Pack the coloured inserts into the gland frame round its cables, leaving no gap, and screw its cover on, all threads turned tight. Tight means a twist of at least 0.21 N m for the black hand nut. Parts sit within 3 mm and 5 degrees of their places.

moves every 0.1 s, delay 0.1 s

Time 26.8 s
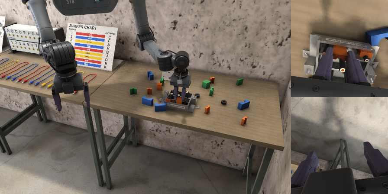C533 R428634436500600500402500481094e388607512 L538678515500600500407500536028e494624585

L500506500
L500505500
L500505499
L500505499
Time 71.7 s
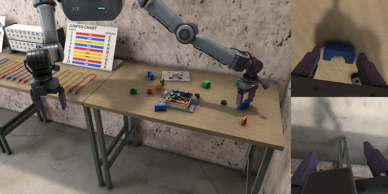C533 R398645453500600500400500505094e378619536 L624687516500600500412500453065e547600544

L500500500500500500490
L498490501500500500490e491512502
L494474502500499500490e483522503
L483466504501502500500e477528508
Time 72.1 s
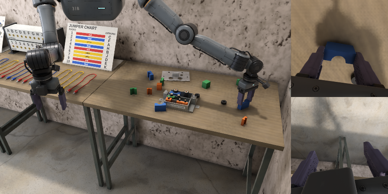C533 R399645452500600500400500505094e378619536 L624685516500600500412500453058e545603545

L468466505501508500500e473536521
L454474505500513500500
L448484506500516501500
L447491507500517502500
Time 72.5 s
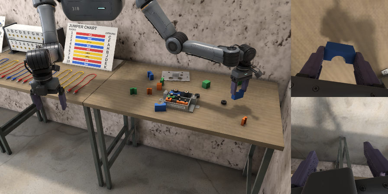C533 R398645452500600500400500505094e378619536 L611671518502600500407502462058e534618555

L447497507500518502500
L447500507500519501500
L447501508500518501500
L447501508500518501500
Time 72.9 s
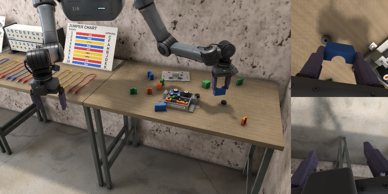C533 R398645453500600500400500505094e378619536 L588669523501600500401501489058e524628575

L447501508500518501500
L447501507500518501500
L448500507500518501500
L453500507500517500500
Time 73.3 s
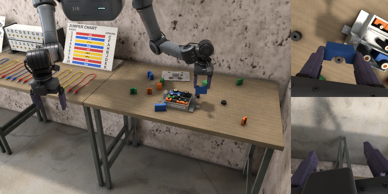C533 R398645453500600500400500505094e378619536 L565669527501600499401501516058e513632591

L462500506500513500500
L476500503501508501500
L491500501
L499500500500501500500
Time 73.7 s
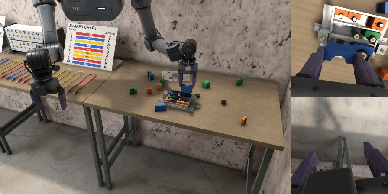C533 R398645453500600500400500505094e378619536 L548669531500600500406500535058e506632602

hold
hold
L500501500
L500503500
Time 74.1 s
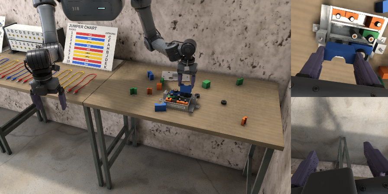C533 R398645453500600500400500505094e378619536 L548669531500600500407500536058e506632602

L500505500
L500506500
L500506500
L500505501
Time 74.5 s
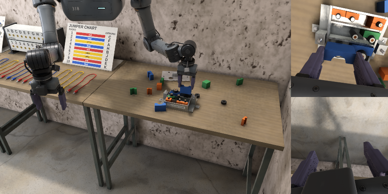C533 R398645453500600500400500505094e378619536 L548671531500600500407500536058e504632601

L501504503
L502503504
L501504502
L500506501
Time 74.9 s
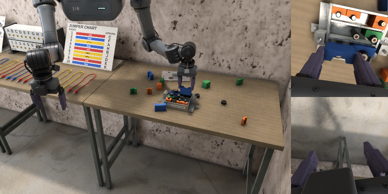C533 R398645452500600500400500505094e378619536 L548673532500600499407500536058e502633601

L500506501
L500505501
L500505501
L500506501
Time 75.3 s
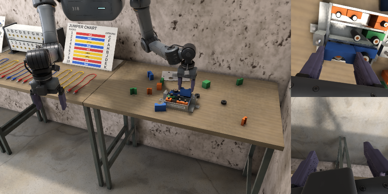C533 R398645452500600500400500505094e378619536 L548675532500600499407501536058e500633600

L500506501
L500506501
L500506501
L500505500
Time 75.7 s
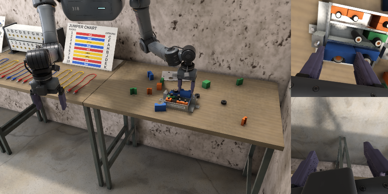C533 R398645452500600500400500505094e378619536 L548678532500600499407501536058e499634599

L500505500
L500506500
L500506500
L499505499
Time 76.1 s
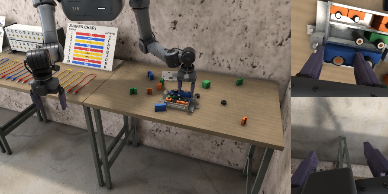C533 R398645452500600500400500505094e378619536 L548680532500600500407500536058e497634598

L499504499
hold
L500501500
hold
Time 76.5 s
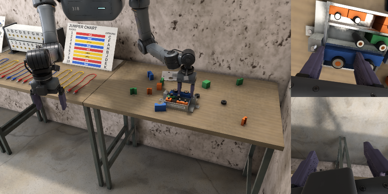C533 R398645453500600500400500505094e378619536 L548682531500600500407500536058e496635597

hold
L500500500500500500510
L500500500500500500505
hold
hold
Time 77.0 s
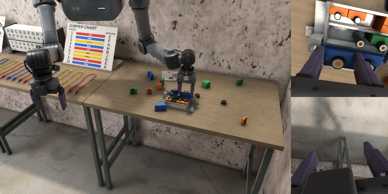C533 R398645452500600500400500505094e378619536 L548682531500600500407500536059e496635597

hold
hold
hold
hold
L500498500
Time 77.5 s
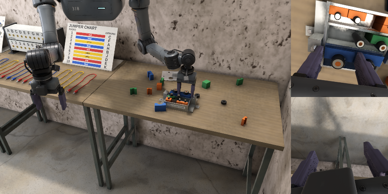C533 R398645452500600500400500505094e378619536 L548682531500600500407500536063e496635597

L500492500
L500487500
L500491500
L500497500
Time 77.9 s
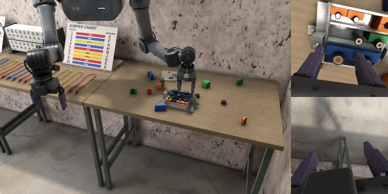C533 R398645453500600500400500505094e378619536 L548679531501600500407501536063e498634599

hold
hold
L511498512500491500492
L522497526500481500500
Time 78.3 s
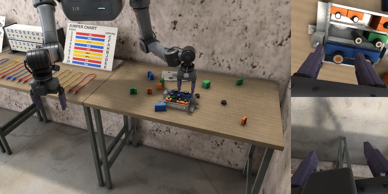C533 R398645452500600500400500505094e378619536 L549678532500600500406500535063e499634599

L531498538500474500500
L535499544500470500500
L537500545500468500500
L538500545500467500500
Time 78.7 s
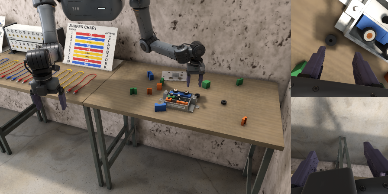C533 R398645453500600500400500505094e378619536 L564677548500600500400500494055e500633600

L538500546501467500500
L537500545501469500500
L530499537500474499500e511499492
L522500527500481499500e508499493
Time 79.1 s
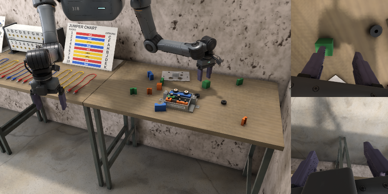C533 R399645453500600500400500505094e378619536 L581677567500600499415500448055e506632599

L511501514501490500500e506499497
hold
hold
hold
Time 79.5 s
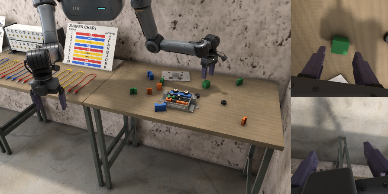C533 R398645453500600500400500505094e378619536 L586677572500600500423500437055e508632596

L500512500
L500523500
L499523498
L500516499
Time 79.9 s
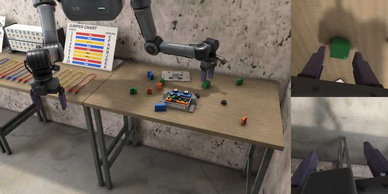C533 R398645452500600500400500505094e378619536 L585684572500600500423500437055e507633592

L500509500
hold
hold
hold
L500500500500500500460
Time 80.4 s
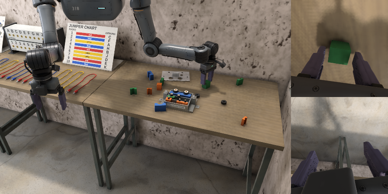C533 R398645453500600500400500505094e378619536 L585687572500600500422500437055e505634587

L500500500500500500460
L500500500500500500460
hold
L500500500500500500460
L500500500500500500490
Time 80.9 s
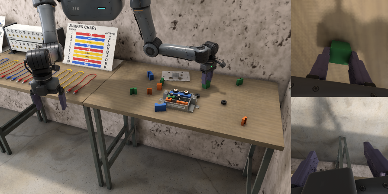C533 R398645452500600500400500505094e378619536 L585687572500600500422500437039e505634587

L500497500500500500490
L499482497500500500490
L495467491500502500500
L486464479499509499500
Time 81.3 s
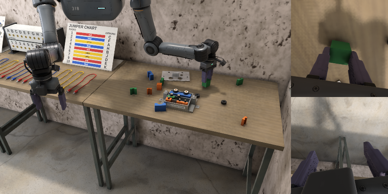C533 R398645452500600500400500505094e378619536 L585682571500600500422500437038e506634591

L476469467498518499500
L471479460497526499500
L470487457497531499500
L467493452497532500500
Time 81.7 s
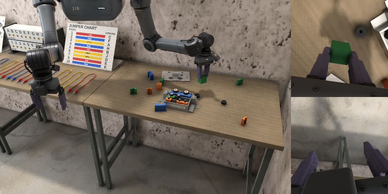C533 R398645453500600500400500505094e378619536 L574670557502600497407501464038e505632601

L464498448496532500500
L462500446496532500500
L462500447496531500500
L469501456496526501500
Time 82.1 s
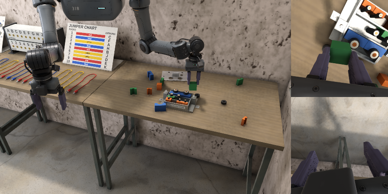C533 R398645452500600500400500505094e378619536 L556669535499600492401500513038e499634598

L477502468497519501500e496503487
L488501483499510500500
L497500496500503500500
hold
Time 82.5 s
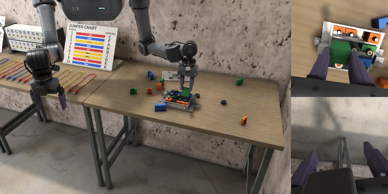C533 R398645452500600500400500505094e378619536 L547669523496599489407501536038e497635593

hold
hold
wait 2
L500502501
L500505500
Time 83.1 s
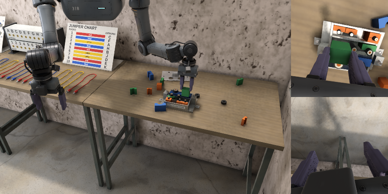C533 R398645452500600500400500505094e378619536 L547670524496599489407500536038e497635593

L499506500
L500505500
L500505500
L500505500
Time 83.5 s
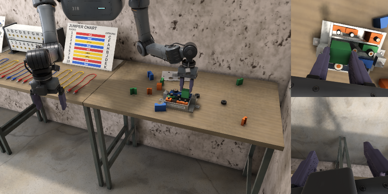C533 R398645453500600500400500505094e378619536 L547672524496599489407500536038e495635592

L500506500
L500506500
L500505500
L500504500
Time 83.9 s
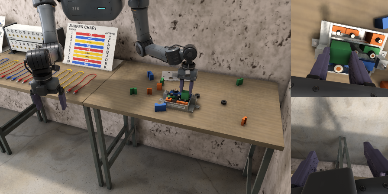C533 R398645452500600500400500505094e378619536 L547675524496599489407500536038e493636591

L501503500
L501503500
L500503500
L500502502
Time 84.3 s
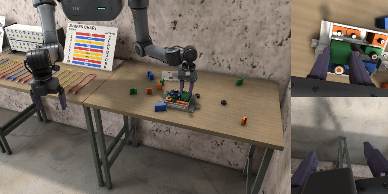C533 R398645452500600500400500505094e378619536 L547676524496599489407500536038e492636590

L501501502501500500500
L500501500504500499500
L500502499508500497500
L500502499509500497500
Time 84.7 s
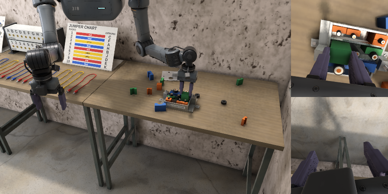C533 R398645452500600500400500505094e378619536 L547677523498600493407500536038e494636591

L501504500
L501505500
L501506500501500500500
L502505500
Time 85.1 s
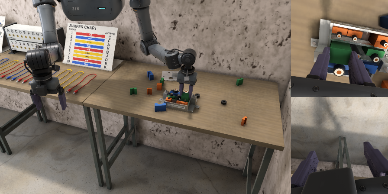C533 R398645452500600500400500505094e378619536 L547679523500600499407500536038e500635593

L502505500
L501506500
L500506500
L500504500
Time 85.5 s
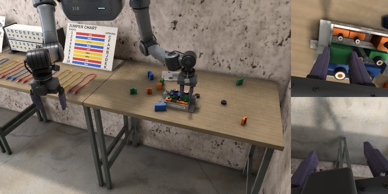C533 R398645452500600500400500505094e378619536 L548681523500600500407500536038e499635592

L500502500
hold
hold
L500500500500500500510
L500500500500500500505
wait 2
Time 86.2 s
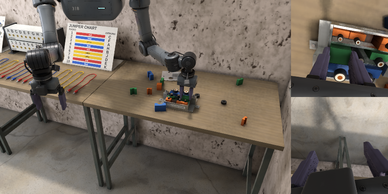C533 R398645453500600500400500505094e378619536 L548682523500600500407500536038e498635591

hold
hold
hold
L500494500
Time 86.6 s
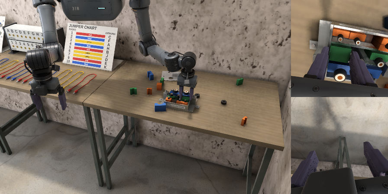C533 R398645452500600500400500505094e378619536 L548682523500600500407500536043e498635591

L500487500
L500488500
hold
hold
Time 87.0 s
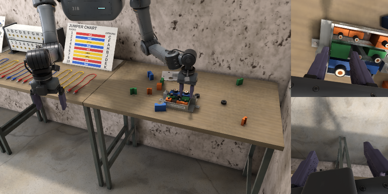C533 R399645453500600500400500505094e378619536 L548678523500600500407500536043e500635593

hold
L514498510500496500512
L529496520500492500500
L540497527500489500500
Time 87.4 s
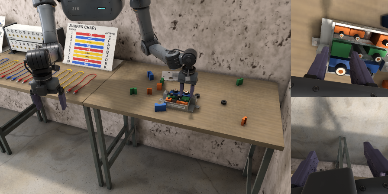C533 R398645452500600500400500505094e378619536 L550678524500600500406500534043e501635593

L545499530500488500500
L547500532500487499500
L548500533500486499500
L548500533500486500500
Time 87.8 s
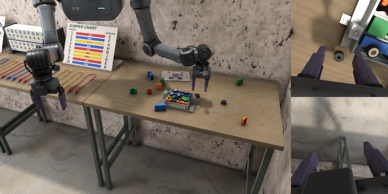C533 R398645452500600500400500505094e378619536 L570677536500600499401500517055e504634589

L548499532501487500500
L548499532501487499500
L548500533500487499500
L548500533500487500500
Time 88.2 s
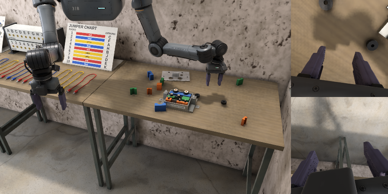C533 R398645452500600500400500505094e378619536 L592677549500600500400500495055e514632582

L549499533501486500500
L549499533501486499500
L548500533501487499500
L548500533501487499500
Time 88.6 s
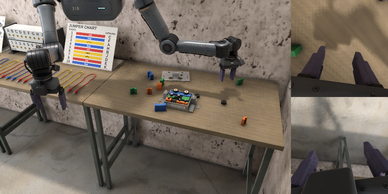C533 R398645452500600500400500505094e378619536 L614677563499600499403499475055e530625575

L548499532501487499500
L540498527501489499500
L529498520501492499500
L515500510501496499500
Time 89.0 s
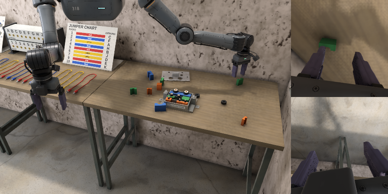C533 R399645453500600500400500505094e378619536 L634677575499600500410499457055e549608571

L505500503
L501500500500499499500
hold
hold
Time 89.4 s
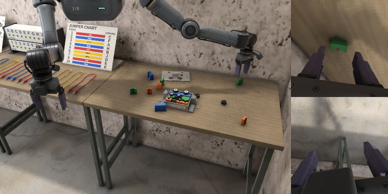C533 R398645452500600500400500505094e378619536 L638677578500600500412500453055e554603571

hold
hold
L500512501
L500523501
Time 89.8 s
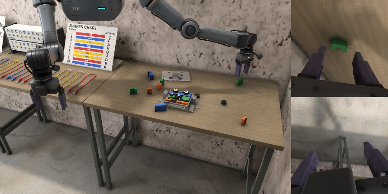C533 R398645452500600500400500505094e378619536 L639678578500600500412500453055e554603571

L500523500
L501516499
L501509500
hold
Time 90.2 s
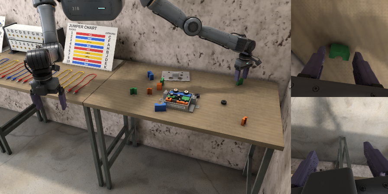C533 R398645452500600500400500505094e378619536 L638687578500600500412500453055e556600572

L500500500
hold
L499500499500501500460
L500500500500501500460
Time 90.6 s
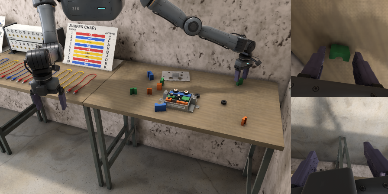C533 R398645452500600500400500505094e378619536 L639687578500600500412500453055e556600572

L500500500500500500460
hold
L500500500500500500460
L500500500500500500461
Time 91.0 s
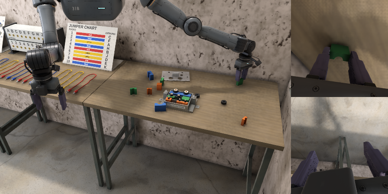C533 R398645452500600500400500505094e378619536 L639687578500600500411500454039e556600572

L499498500
L496483499
L491468496
L478465487501503501500
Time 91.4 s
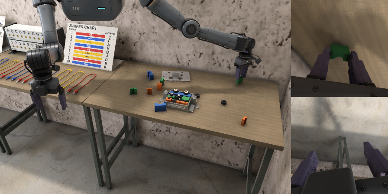C533 R398645453500600500400500505094e378619536 L637682578501600500411501454038e554603571

L466469479501508501500
L458479473500511501500
L455487472499513501500
L451494470499514501500
